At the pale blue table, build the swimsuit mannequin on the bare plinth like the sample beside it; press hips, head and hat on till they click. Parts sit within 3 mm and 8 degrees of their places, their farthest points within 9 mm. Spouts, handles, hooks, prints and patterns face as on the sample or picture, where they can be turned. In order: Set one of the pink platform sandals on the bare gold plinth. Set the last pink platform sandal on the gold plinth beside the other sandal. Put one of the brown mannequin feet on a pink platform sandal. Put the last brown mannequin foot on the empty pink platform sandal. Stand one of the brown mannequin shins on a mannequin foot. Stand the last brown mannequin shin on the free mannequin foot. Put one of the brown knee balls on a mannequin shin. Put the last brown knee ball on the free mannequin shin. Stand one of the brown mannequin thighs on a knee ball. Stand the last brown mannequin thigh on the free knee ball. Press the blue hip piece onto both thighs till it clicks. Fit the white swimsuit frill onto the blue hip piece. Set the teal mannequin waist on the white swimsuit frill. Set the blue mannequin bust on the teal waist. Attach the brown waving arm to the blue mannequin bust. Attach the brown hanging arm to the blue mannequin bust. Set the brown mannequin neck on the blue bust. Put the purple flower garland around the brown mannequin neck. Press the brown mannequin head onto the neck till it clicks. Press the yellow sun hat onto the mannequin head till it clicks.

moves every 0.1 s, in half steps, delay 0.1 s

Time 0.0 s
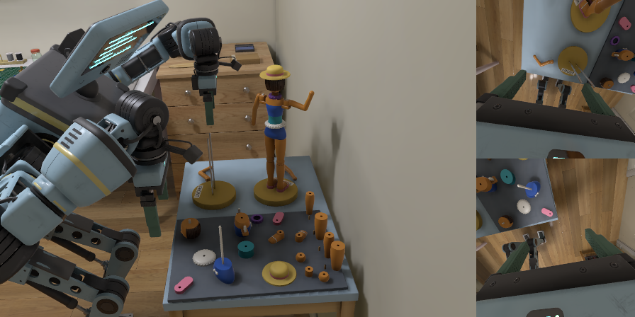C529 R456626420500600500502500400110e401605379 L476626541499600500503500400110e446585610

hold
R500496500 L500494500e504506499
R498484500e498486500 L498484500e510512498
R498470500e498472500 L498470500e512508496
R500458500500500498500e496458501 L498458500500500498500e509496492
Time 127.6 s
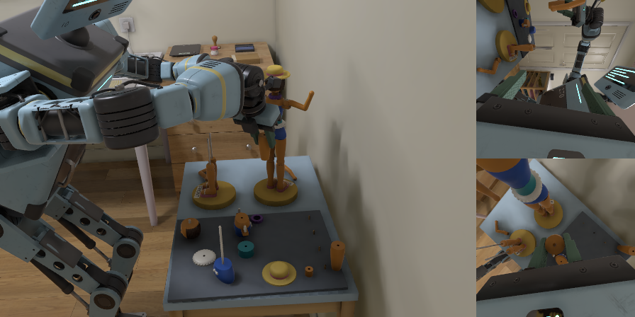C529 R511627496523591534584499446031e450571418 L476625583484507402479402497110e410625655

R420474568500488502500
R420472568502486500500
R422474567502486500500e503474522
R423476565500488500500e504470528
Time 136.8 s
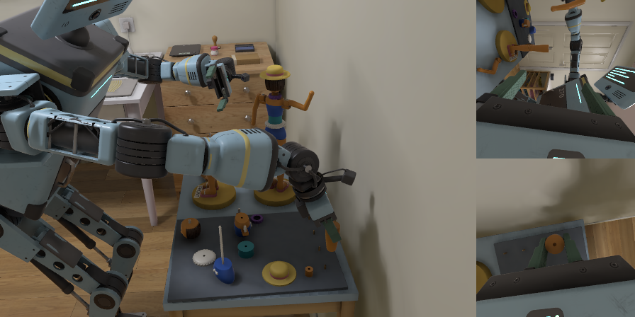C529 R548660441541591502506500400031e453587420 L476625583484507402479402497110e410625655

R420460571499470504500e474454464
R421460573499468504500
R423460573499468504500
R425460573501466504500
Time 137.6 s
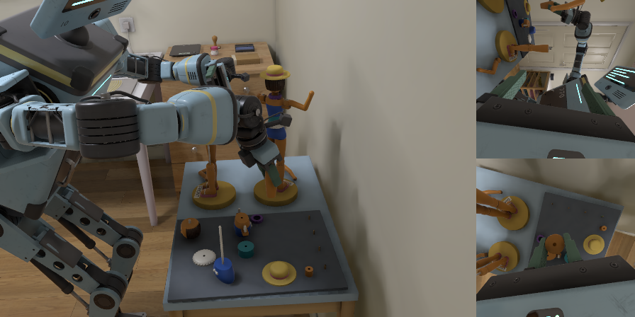C529 R514639473531593519552500415031e444571409 L476625583484507402478402497110e410625655

R427456576502466502500e497472509
R429456578502468500500
R430456580502468500500
R432456580502466500500
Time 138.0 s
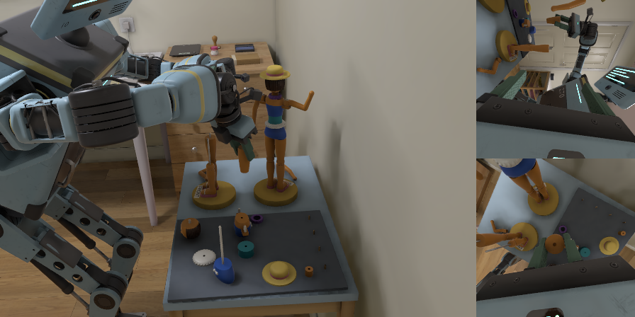C529 R498630489526593527571500430031e443566411 L476625582484507402479402497110e410625655

R434456579504466499500
R436458579504466497500e511476531
R437464577504468497500e512474535
R446480565506474497500
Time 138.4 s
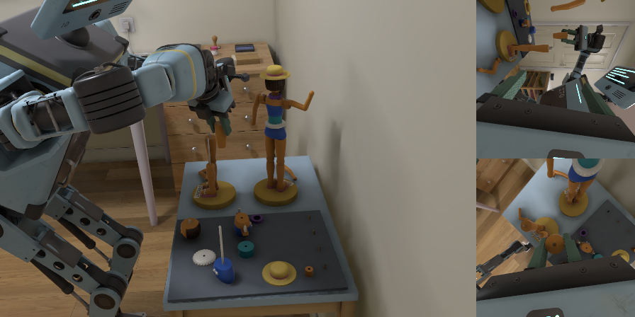C529 R483621507519592534587500450031e446561417 L476625582484507402479402497110e410625655

R465502544504482499500
R481512523502490500500
R493506509
R498502502
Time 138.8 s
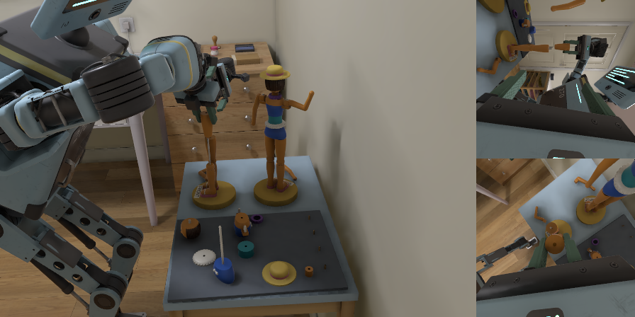C529 R475619517515591539593500463031e448560422 L476625583484507402479402497110e410625655

hold
hold
hold
R500504500
R498510498500500502500
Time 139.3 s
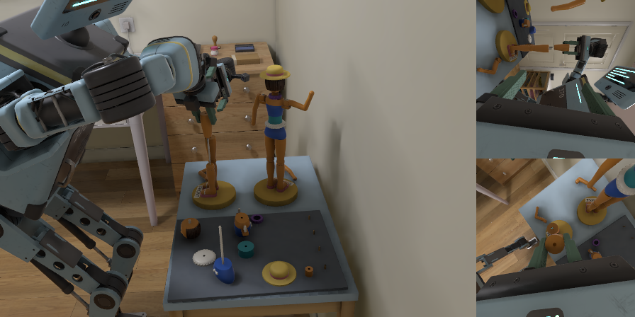C529 R475620517515591539593500463031e448560422 L476625583484507402479402497110e410625655

R498514498
R500514500
R500518500
R500528500
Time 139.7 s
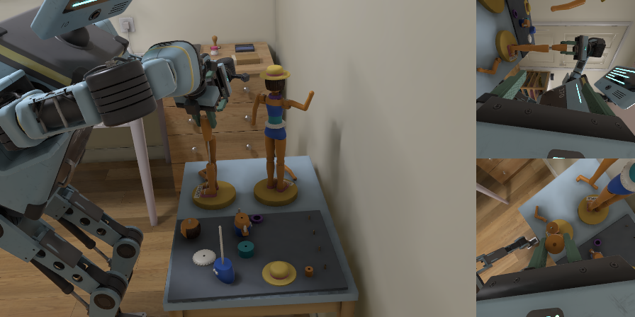C529 R474623517515591539593501463031e449561422 L476625583484507402479402497110e410625655

R500544500e507512507
R500558500
R500560500
R500556500
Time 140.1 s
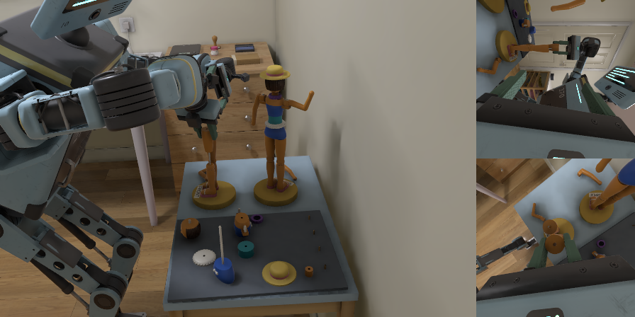C529 R474633517514591539593501463031e450565422 L476625583484507402479402497110e410625655

R500540500
R500526500
R500518500
R500514500
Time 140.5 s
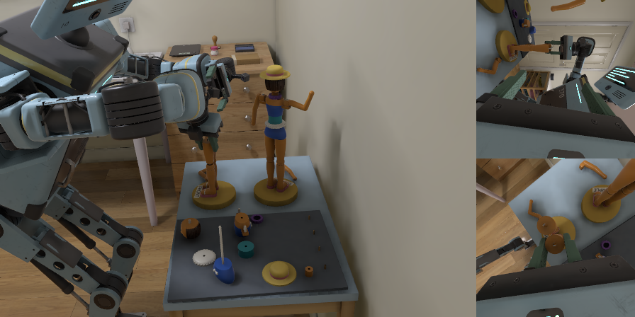C529 R474641517514591539593501463031e452570423 L476625583484507402479402497110e410625655

hold
hold
R500504500500500500507
hold
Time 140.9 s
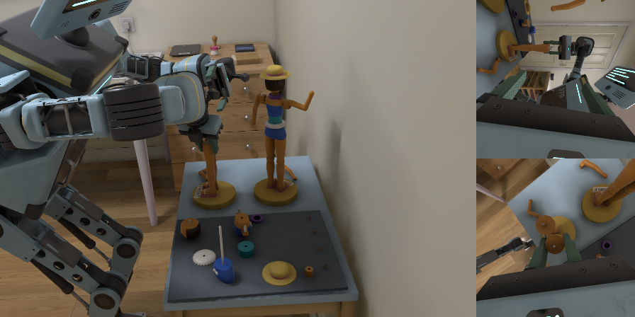C529 R474642517515591539593501463031e452571423 L476625583484507402479402497110e410625655

hold
hold
R500496498
R500480498
R500464500
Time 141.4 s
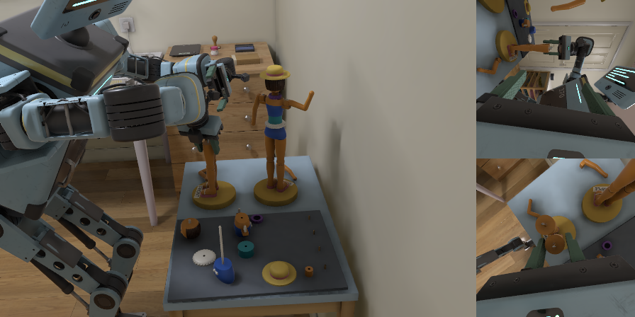C529 R474642517515591539593501463038e452571423 L476625583484507402479402497110e410625655

R499454496498500500500e489468498
R502452488496498501500
R505464457494498501500
R510484423490496504500
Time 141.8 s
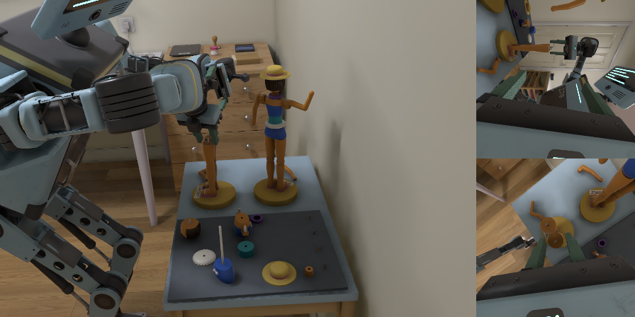C529 R474633516514591538593500464038e450566422 L476625583484507402479402497110e410625655

R512500401486496504500e464504441
R512508395485494505500e460502442
R511512393485494505500e459506444
R513512393485494505500e460508450
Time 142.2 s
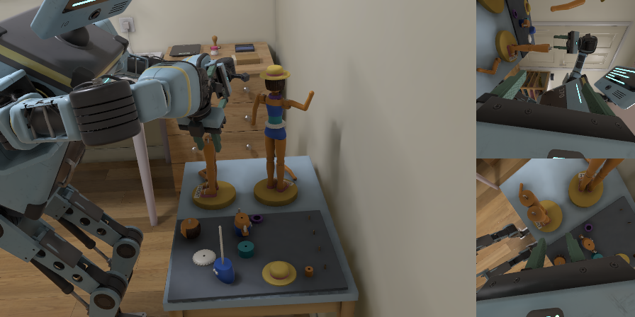C529 R477632497511595530594500467038e443566410 L476625582484507402478402497110e410625655

R513510393485496505500
R513510393485496505500
R511512393483494505500
R511512393483494505500e464508467
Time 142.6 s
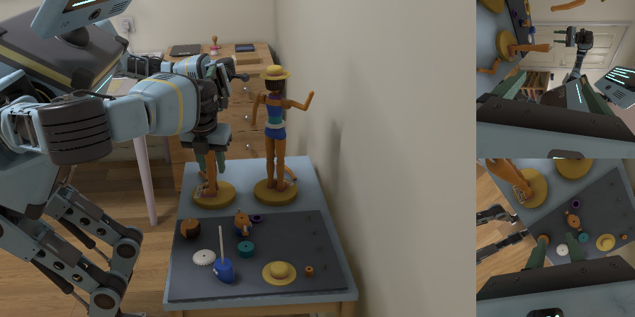C529 R480634473507598520596499471038e434568399 L476625583484507402479402497110e410625655

R512510395485496505500e467506473
R514510397485496505500e470504476
R513516403486494504500
R510522413486496504500
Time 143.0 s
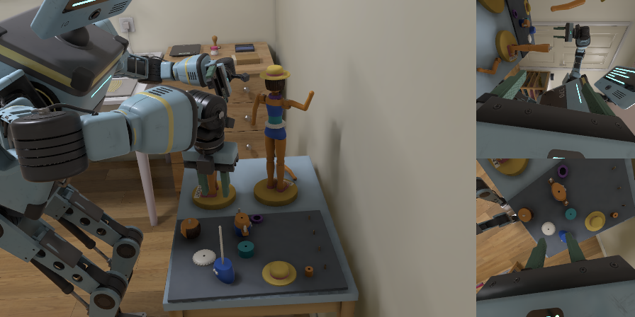C529 R482637450503600508597499475038e426570392 L476625583484507402478402497110e410625655

R506528438490498504500
R505528465494498501500
R501518484
R501506496498500500500
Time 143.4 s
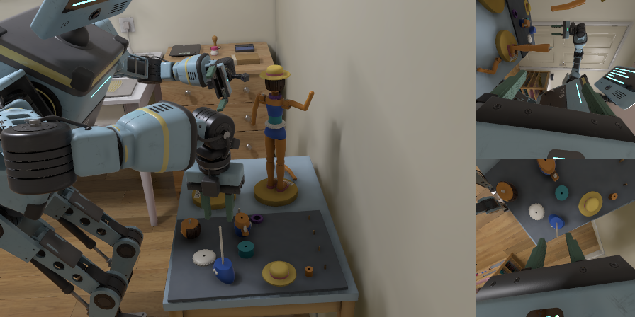C529 R484642436500600502597500477038e423574389 L476625582484507402479402497110e410625655

hold
hold
hold
R500514500500500500483
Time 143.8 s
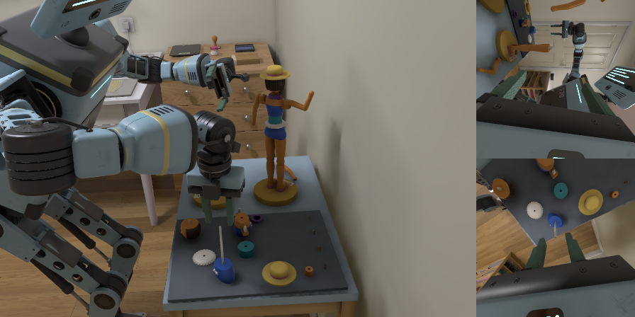C529 R484643435500600501597500477038e424574390 L476625583484507402479402497110e410625655

R500532500
R500546500e509508505
R500554502
R500556502
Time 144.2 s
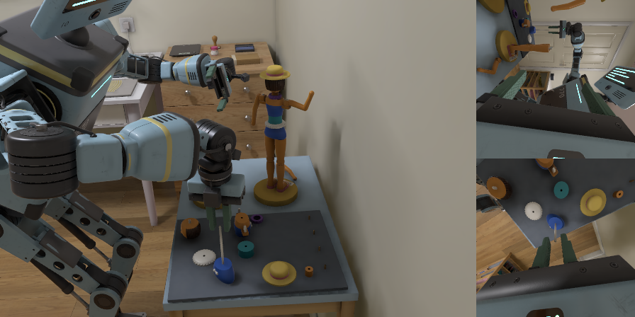C529 R484649435500600501597500477021e425575390 L476625582484507402479402497110e410625655

R500556500
R500554498
R500548498
R500534500
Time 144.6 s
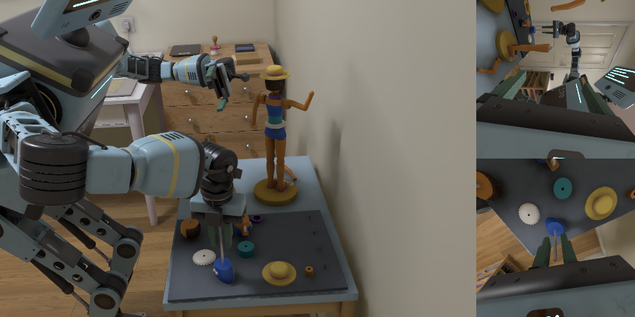C529 R484661436500600501597500477021e427580391 L476625583484507402479402497110e410625655

R500522500
hold
hold
R500500502
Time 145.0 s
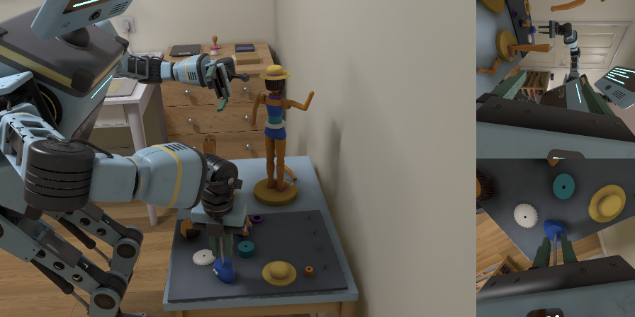C529 R484667435500600501597500477021e428582391 L476625583484507402479402497110e410625655

hold
hold
hold
R500500500500500500494
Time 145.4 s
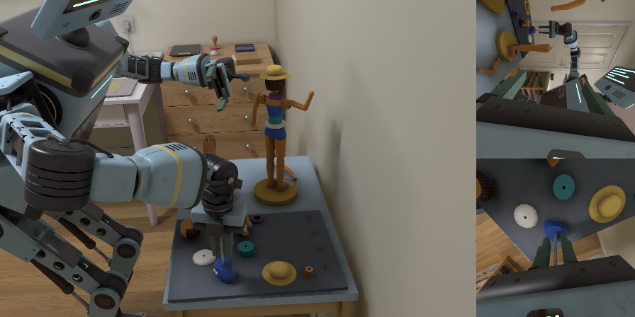C529 R484667436500600501597500477021e428582391 L476625583484507402479402497110e410625655

hold
R500500500500500500494
hold
R500500500500500500497
